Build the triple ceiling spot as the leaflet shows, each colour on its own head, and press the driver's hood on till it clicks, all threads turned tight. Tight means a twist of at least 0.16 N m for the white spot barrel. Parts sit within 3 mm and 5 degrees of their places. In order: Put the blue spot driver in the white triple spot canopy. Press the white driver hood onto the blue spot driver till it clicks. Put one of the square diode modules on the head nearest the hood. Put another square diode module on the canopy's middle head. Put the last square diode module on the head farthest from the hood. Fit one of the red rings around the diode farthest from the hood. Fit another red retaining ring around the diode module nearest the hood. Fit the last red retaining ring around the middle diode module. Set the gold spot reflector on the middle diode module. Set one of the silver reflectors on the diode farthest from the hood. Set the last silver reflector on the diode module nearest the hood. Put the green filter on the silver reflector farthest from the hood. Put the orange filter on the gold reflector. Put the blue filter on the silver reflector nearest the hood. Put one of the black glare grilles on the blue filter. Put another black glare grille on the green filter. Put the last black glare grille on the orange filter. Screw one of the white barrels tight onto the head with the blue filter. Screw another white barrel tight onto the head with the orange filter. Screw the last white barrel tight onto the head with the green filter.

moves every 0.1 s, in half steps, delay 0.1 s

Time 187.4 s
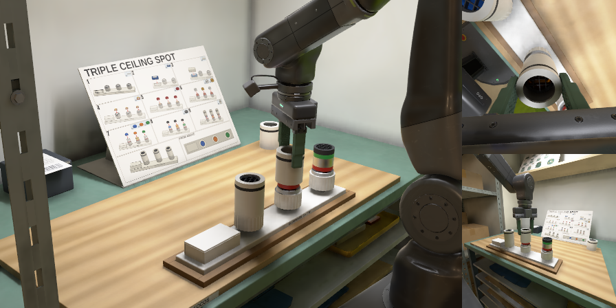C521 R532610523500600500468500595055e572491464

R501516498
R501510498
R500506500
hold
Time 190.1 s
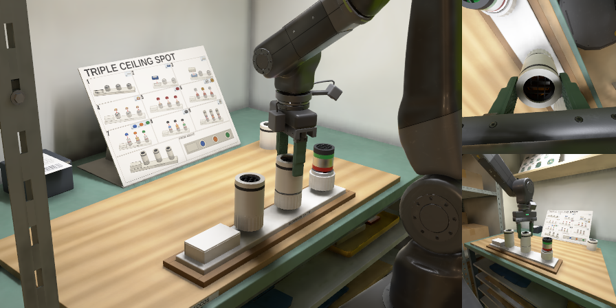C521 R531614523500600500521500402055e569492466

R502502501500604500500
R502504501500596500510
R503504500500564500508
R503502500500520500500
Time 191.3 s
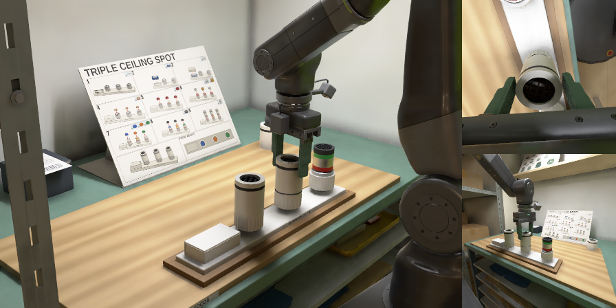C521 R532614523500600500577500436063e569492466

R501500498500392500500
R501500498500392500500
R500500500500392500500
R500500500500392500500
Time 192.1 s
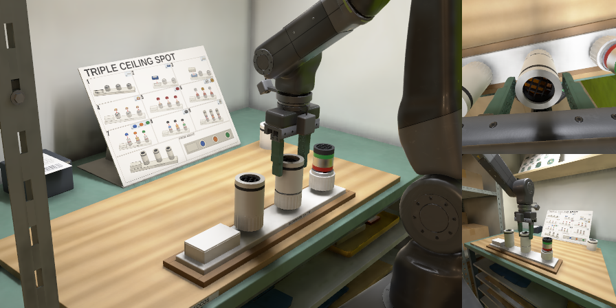C521 R532614523500600500559500581063e569492466

R500500500500392500500
R500500500500392500500
R501498498500392500500
R501498498500392500500
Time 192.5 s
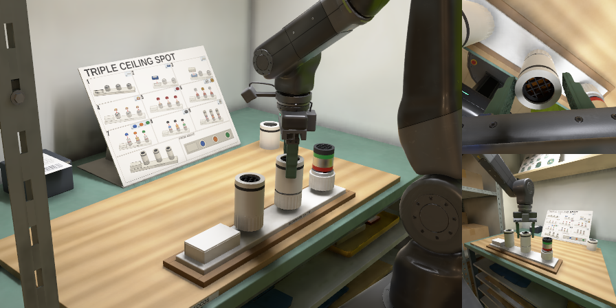C521 R531614523500600500481500598063e569492466

R500500500500392500500
R500500500500392500500
R501500498500392500500
R501498498500392500500
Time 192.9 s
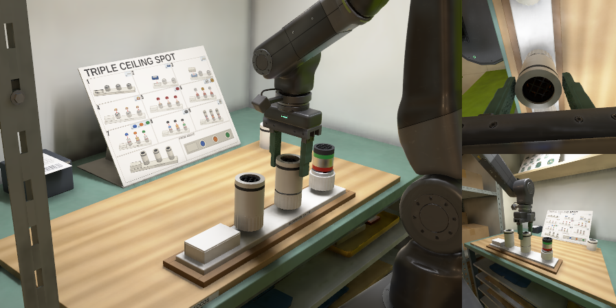C521 R531614523500600500416500554063e569492467

R501498498500392500500
R500500500502392501500
R500500500502392501500
R501500498500400500489
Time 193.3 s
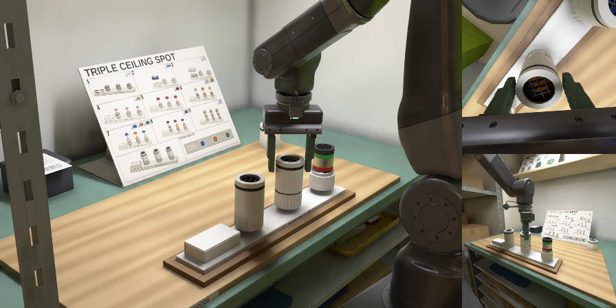C521 R531614523500600500403500475063e569492466

R501500498500434500500
R500500500500472500500
R502498501500492500500
hold
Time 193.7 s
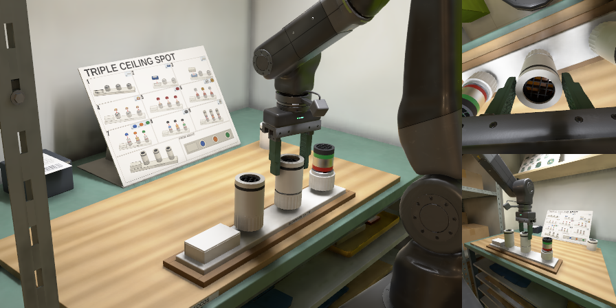C521 R531614523500600500416500446056e569492467

hold
hold
R501498498500500500495
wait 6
R504498498500546500500
R504498498500592500500
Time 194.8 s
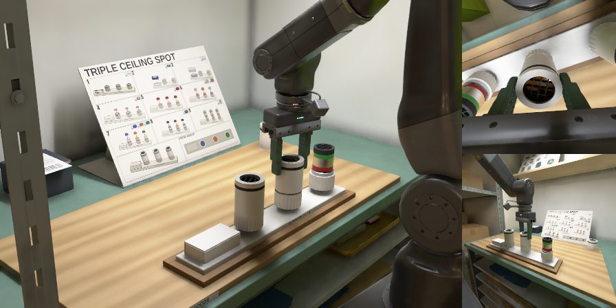C521 R531614523500600500409500458056e569492466

R502498497500608500500
R502498497500608500500
R502498497500608500500
R501498498500610500500
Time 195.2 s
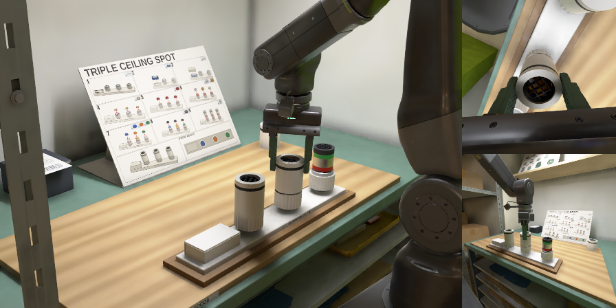C521 R532614523500600500407500537056e569492466

R501498498500610500500
R501498498500608500500
R501498498500608500500
R501498498500608500500
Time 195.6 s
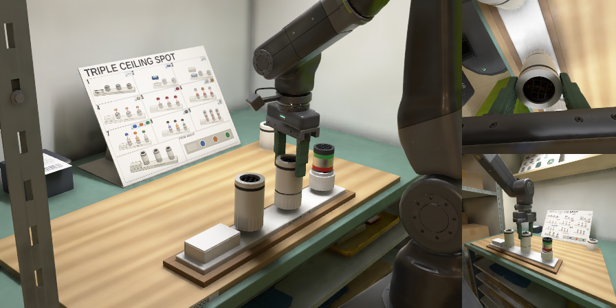C521 R532614523500600500464500593056e569492466

R501498498500608500500
R501498498500608500500
R501498498500608500500
R501498498500608500500
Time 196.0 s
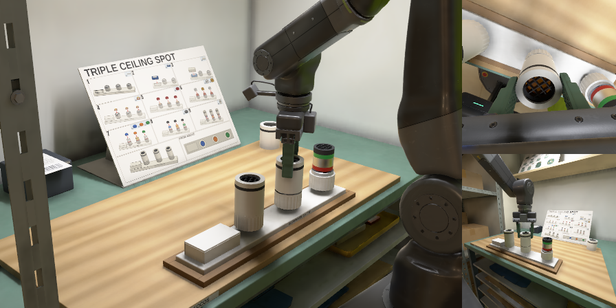C521 R532614522500600500543500590056e569492466

R501498498500608500500
R501498498500608500500
R501498498500608500500
R503498500500608500500
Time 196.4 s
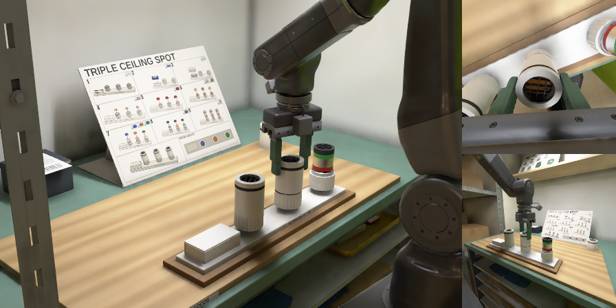C521 R532614522500600500595500530056e569492467

R503498500500608500500
R503498500500608500500
R503498500500608500500
R503498500500608500500
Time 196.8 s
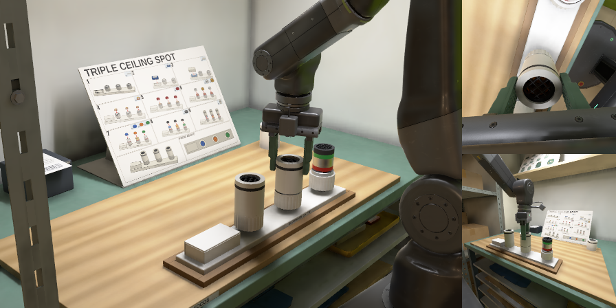C521 R531614522500600500587500451056e569492467

R503498500500608500500
R503498500500608500500
R503498500500608500500
R503498500500608500500
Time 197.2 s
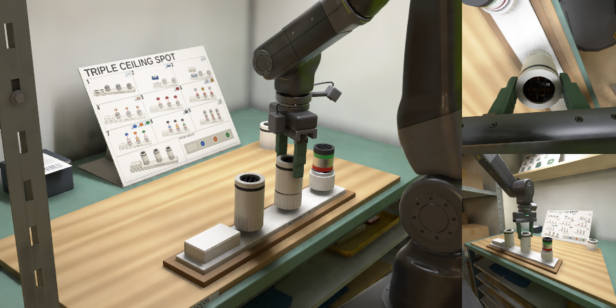C521 R531614522500600500523500403056e569492467

R503498500500608500500
R503498500500600500510
R503498500500566500507
R504498498500522500500
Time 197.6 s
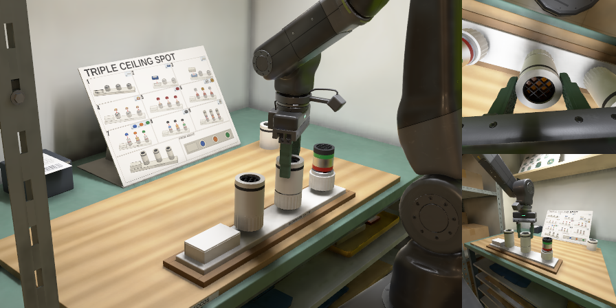C521 R531614523500600500457500410060e569492467

R504498498500462500500
R501498498500414500500
R500498500500396500500
R500500500500392500500
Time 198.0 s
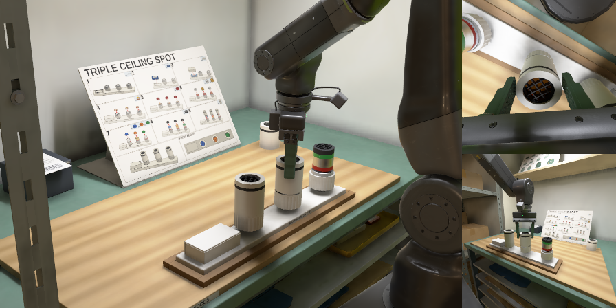C521 R532614522500600500505500400063e569492466

R500500500500392500500
R501500498500392500500
R501500498500392500500
R500498500500392500500
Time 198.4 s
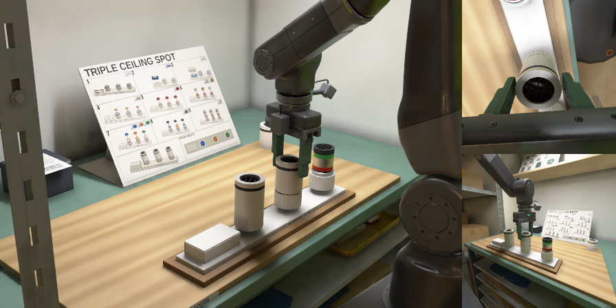C521 R532614522500600500577500436063e569492466

R500498500500392500500
R501500498500392500500
R501500498500392500500
R500500500500394500500
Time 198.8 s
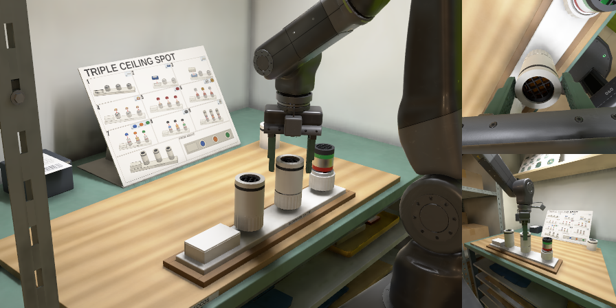C521 R532614522500600500599500512063e569492466

R500500500500394500500
R501498498500392500500
R501498498500392500500
R501500498500392500500
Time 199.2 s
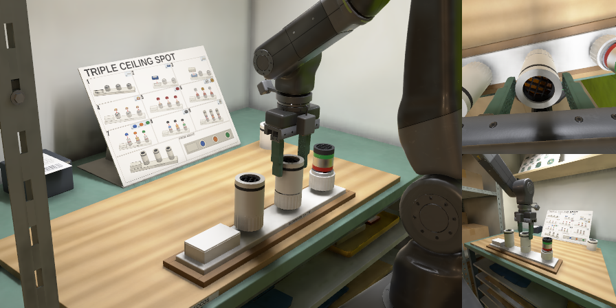C521 R532614522500600500559500581063e569492466

R500500500500392500500
R500500500500392500500
R500498500500392500500
R501498498500392500500
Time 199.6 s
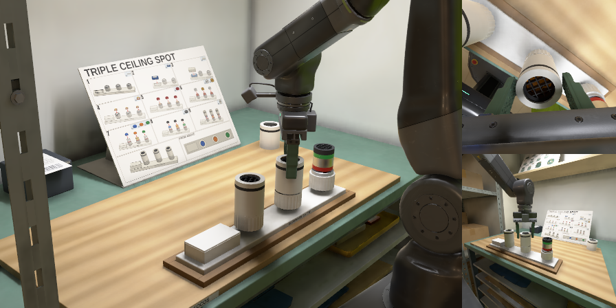C521 R532614522500600500492500600063e569492467

R501500498502392501500
R501500498502392501500
R500498500500392500500
R500498500500392500500
